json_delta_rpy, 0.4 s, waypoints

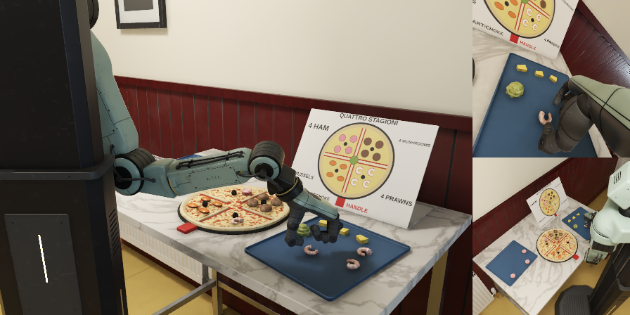R -7 -572 886, 0 0 -100, 23 -97 0, 28, tips 22 23 128, 22 89 130, 8 53 89, -13 49 80. Base. Camera -917 -423 1390, 96 4 -29, 3 -100 -1

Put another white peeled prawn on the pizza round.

{"arm": {"position": {"x": 1.0, "y": 1.4, "z": -16.7}, "rotation": {"roll": 0.1, "pitch": -0.1, "yaw": -3.9}, "grip": 0.24, "thumb": {"thumb_x": 0.0, "thumb_y": 1.0, "thumb_z": 0.0}, "middle": {"middle_x": 0.0, "middle_y": 0.1, "middle_z": -0.8}, "ring": {"ring_x": 0.0, "ring_y": 0.0, "ring_z": -0.6}}, "base": {"forward": 0.1, "left": 0.1, "turn_left": 0.0}}
